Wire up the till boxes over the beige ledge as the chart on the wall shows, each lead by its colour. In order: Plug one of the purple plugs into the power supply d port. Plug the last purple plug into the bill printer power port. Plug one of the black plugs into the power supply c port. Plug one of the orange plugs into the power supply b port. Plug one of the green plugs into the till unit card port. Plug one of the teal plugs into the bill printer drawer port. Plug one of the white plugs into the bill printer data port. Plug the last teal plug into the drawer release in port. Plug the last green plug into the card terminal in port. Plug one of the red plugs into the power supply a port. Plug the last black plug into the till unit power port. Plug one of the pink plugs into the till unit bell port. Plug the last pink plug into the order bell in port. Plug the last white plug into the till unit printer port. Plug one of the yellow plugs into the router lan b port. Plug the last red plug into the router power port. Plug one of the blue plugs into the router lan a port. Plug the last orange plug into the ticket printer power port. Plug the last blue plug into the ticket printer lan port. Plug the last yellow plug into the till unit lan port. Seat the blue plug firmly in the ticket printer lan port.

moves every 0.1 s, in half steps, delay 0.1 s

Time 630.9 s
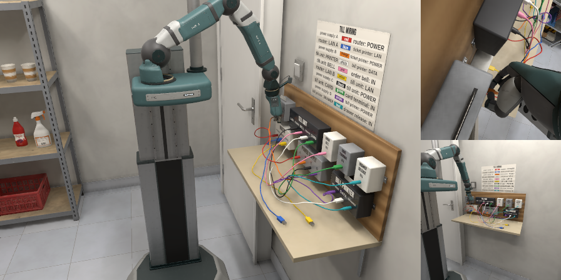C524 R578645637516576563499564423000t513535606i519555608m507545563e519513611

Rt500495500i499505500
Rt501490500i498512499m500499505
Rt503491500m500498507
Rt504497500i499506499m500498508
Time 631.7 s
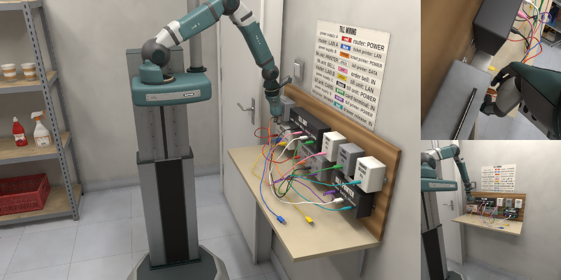C524 R578645637516576563499564423014t517526606i518567608m507543573e519513611

R491466469499500498500
R486446449499492494500
R482436434498480490500
R478440426495472489500
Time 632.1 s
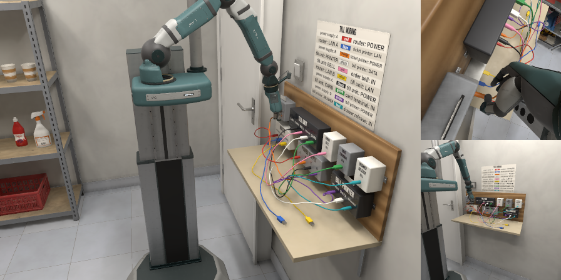C524 R576636629516576563505564423013t517527606i517567608m507544574e516507607

R474450426492468488500
R470464428490466487500
R467474430490466487500
R464482428488468488500
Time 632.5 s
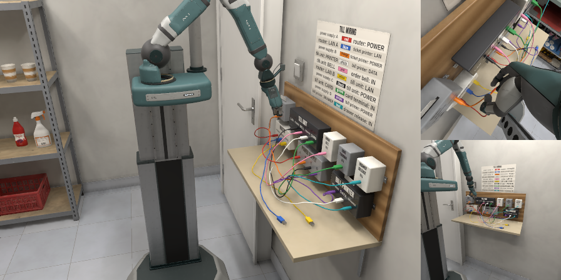C524 R570627613508578562529557423013t517527606i517567608m507544574e508496597

R462488429485468487500
R460488430485468487500
R458488431484468488500
R455486433482470488500
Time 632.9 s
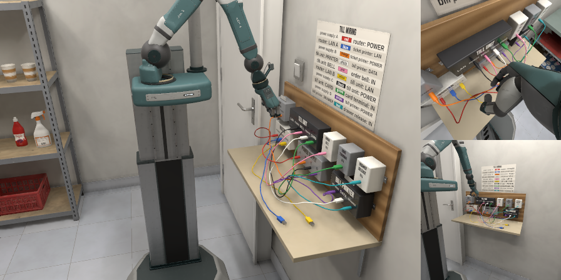C524 R561624598503584555552545428013t517527606i517567608m507544574e502490590

R451484434481470491500
R448482438479470492500
R451482443479474492500
R469488465487484495500
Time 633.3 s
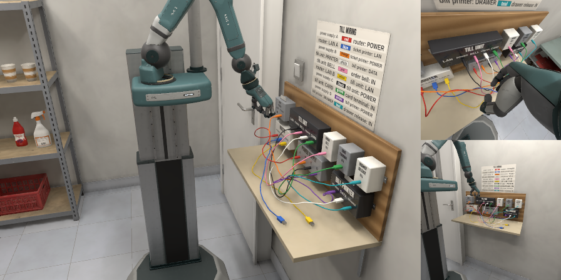C524 R551620584499591542571530436013t517527606i517567608m507544574e495485583

R490496487
hold
hold
R499500498
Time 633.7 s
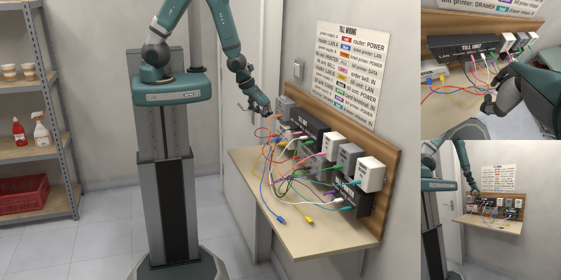C524 R548619581498592538574527438013t517527606i517567608m507544574e492483582

Rt501498504i499504506
Rt501488514i498516515
Rt500474517i498530516
Rt500467512i499532508
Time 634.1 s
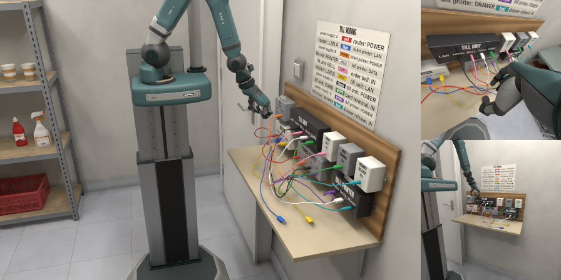C524 R548619581498592538574527438026t518520616i516578620m507544574e492483582

Rt498473503
Rt498486499
Rt498494499
Ri500501500
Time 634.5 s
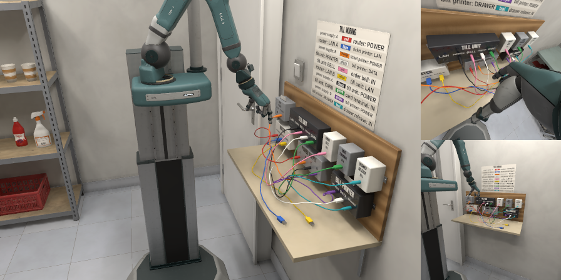C524 R548619581498592538574527438071t516488623i515606624m507544574e492483582

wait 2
B504500499
B512500499
B523500500
B534500500
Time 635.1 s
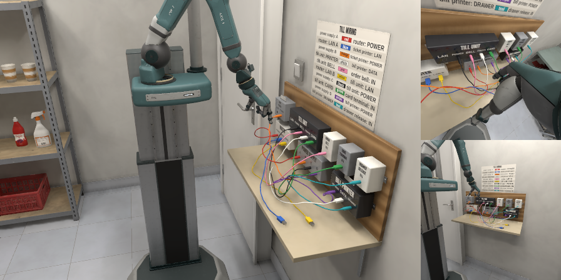C524 R549619579498593538574527438072t516488623i515606624m507544574e492483579

B544500500
B551500500
B557500500
B562500500
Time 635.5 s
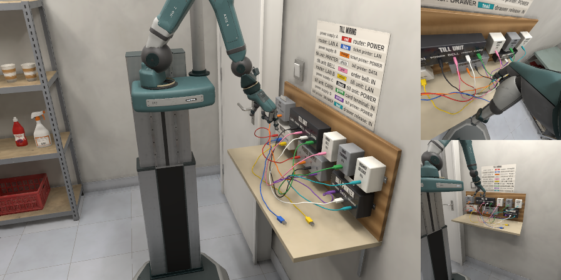C524 R553619558498592538574527438072t516488623i515606624m507544574e497483556

B566500500
B568500500
B567500500
B564500501
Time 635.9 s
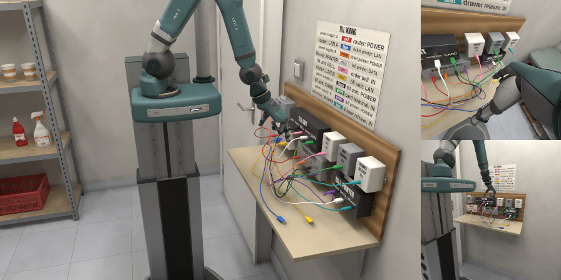C524 R558619530498592538574527438072t516488623i515606624m507544574e503483527

B560500501
B555500500
B547500500
B538500500
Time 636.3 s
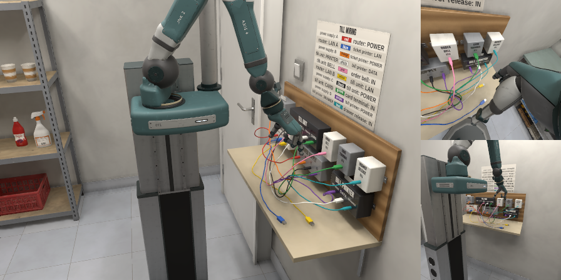C524 R563619508498592538574527438072t516488623i515606624m507544574e506483509

B528500500
B518500500
hold
B501500506
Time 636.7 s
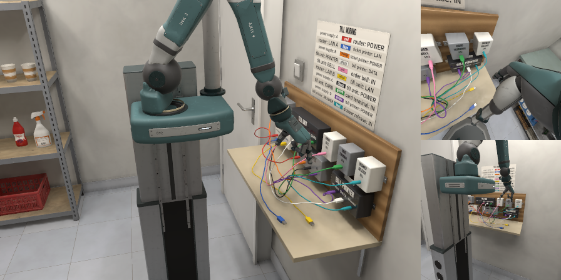C524 R566620495498592538574527438072t516488623i515606624m507544574e509483496

B499500517
B500500530
R500500500 B500500541
B500500551
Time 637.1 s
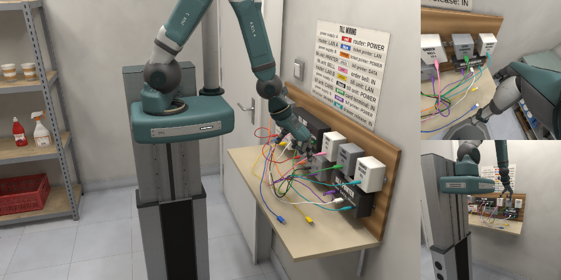C524 R566619500496592538577527442072t516488623i515606624m507544574e510483498

B500500560
R499500503 B500500567
B500500572
B500500576
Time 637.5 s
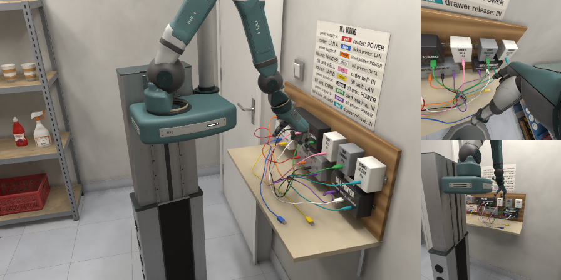C524 R568619518490592537586527456072t516488623i515606624m507544574e513483506

B500500578
B500500578
B500500576
B500500572
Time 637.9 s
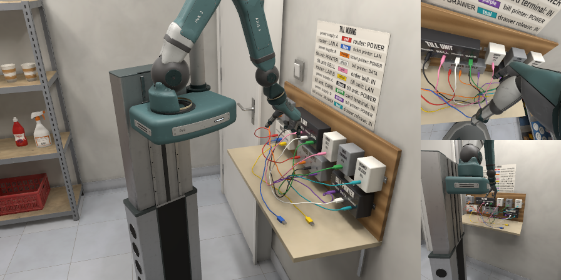C524 R564620545480592533594527480072t516488623i515606624m507544574e514483521

B500500566
B500500559
B500500550
B500500539
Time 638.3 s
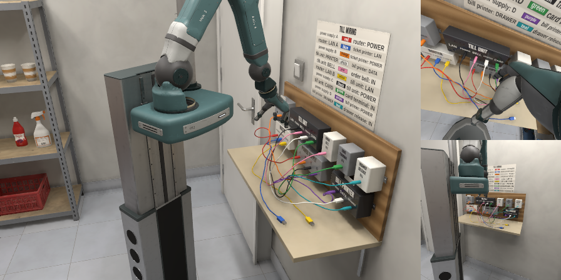C524 R558620562475592529596527496072t516488623i515606624m507544574e513483528

B500500527
B500500516
R501500497
hold
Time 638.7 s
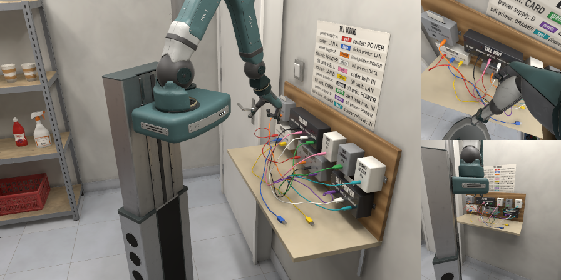C524 R553620571473592527596527505072t516488623i515606624m507544574e511483533

hold
hold
hold
hold
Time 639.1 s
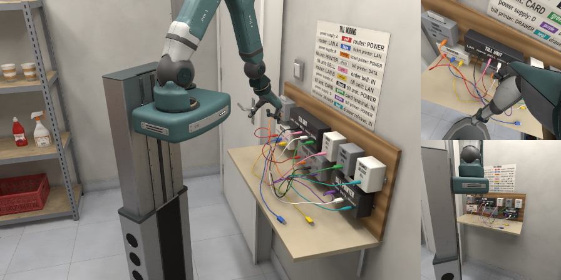C524 R553620570473592527596527505072t516488623i515606624m507544574e511483533

hold
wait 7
R523504483498494495500t499515502i500491502
R546508464492488488500t499517502i500489502
R560510447488484483500t500515501i500487501
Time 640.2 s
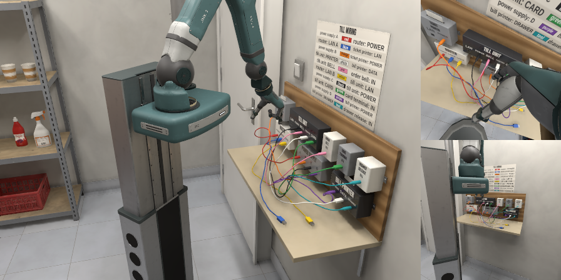C524 R556620568475594524597524507062t515495624i515600625m507544574e513483532

R562508433487482480500t500511500i500489500
R549506419484480479500t500511500i500490500
R536504409480480478500t500513500i500490500
R525502404478482479500t500511500i500490500
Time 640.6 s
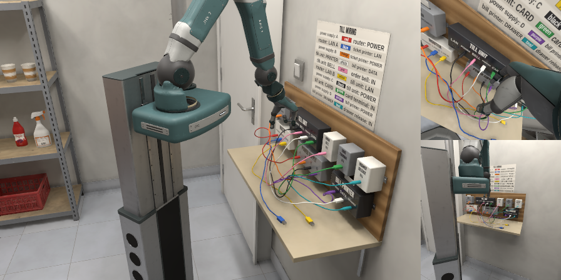C524 R568622553486598511598512519038t515511625i515585626m507544574e518485527

R517504401478482479500t500509500i500489500
R508512400476484480500t500509500i500488500
R503522403475486483500t500499500i500497500
R497540409476486485500t501510498i501488498m500500499
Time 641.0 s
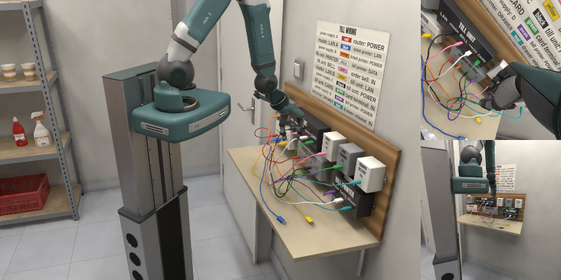C524 R572624532501600493595501530020t515523625i515572626m507544574e522485520

R491558421477488488500t500504500i500495500m499500500
R484576435481490491500t501513497i501486497m500500499
R479586448484494494500t500500501i499500500m500500501
R478590460487494495500t500498500
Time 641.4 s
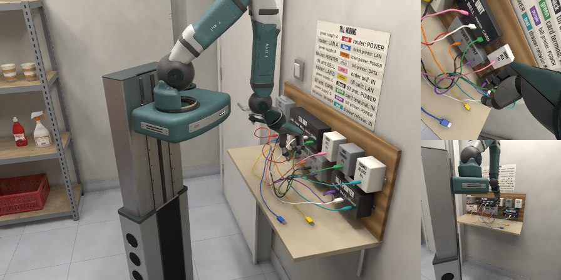C524 R570638517510597478593499538006t516531623i516561624m506543573e535495514

R476592467489496494500
R475594469489496496500t500498500
R474594470489496496500
R474594470489496496500
